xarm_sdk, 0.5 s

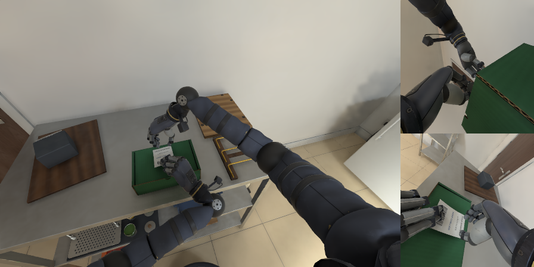R 565 61 123, 2 0 -100, 6 100 1, 29, tips 15 25 124, 21 69 125, 4 69 125, -12 70 121, -27 72 109. L 483 58 108, 54 80 -26, -41 -2 -91, 0, tips 15 -40 125, 24 -53 126, 6 -52 125, -10 -42 60, -21 -40 55. Base. Head -9 46. Camera 130 -13 610, 69 -11 -72, -16 -99 0
right.set_servo_cartesian([564.6, 60.9, 123.3, 179.7, 1.4, 176.6])
right.set_gripper_position(261)
right.move_thumb(15.0, 24.9, 124.0)
right.move_index(20.8, 69.5, 125.2)
right.move_middle(4.1, 69.2, 125.1)
right.move_ring(-12.3, 69.7, 121.4)
right.move_little(-27.4, 71.8, 109.2)
left.set_servo_cartesian([482.9, 58.3, 108.1, -105.8, 18.6, -39.3])
left.set_gripper_position(0)
left.move_thumb(15.1, -40.1, 124.5)
left.move_index(24.2, -53.0, 125.6)
left.move_middle(6.3, -51.8, 124.6)
left.move_ring(-10.0, -41.6, 60.2)
left.move_little(-21.2, -40.2, 54.6)
base.move(0.0, 0.0, 0.0)
head.move(-9.4, 45.8)

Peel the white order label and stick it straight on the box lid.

right.set_servo_cartesian([557.2, 68.0, 104.1, 179.7, 1.5, 176.6])
right.set_gripper_position(263)
right.move_thumb(15.1, 24.6, 124.0)
right.move_index(20.7, 69.6, 125.2)
right.move_middle(4.1, 69.1, 125.1)
right.move_ring(-12.3, 69.6, 121.4)
right.move_little(-27.4, 71.5, 109.2)
left.set_servo_cartesian([482.6, 58.4, 106.8, -105.8, 18.5, -39.8])
left.move_thumb(15.2, -44.7, 122.9)
left.move_index(23.5, -50.9, 124.8)
left.move_middle(5.9, -49.0, 123.1)
left.move_ring(-10.1, -41.7, 59.5)
left.move_little(-21.4, -40.1, 54.2)
head.move(-9.3, 45.8)
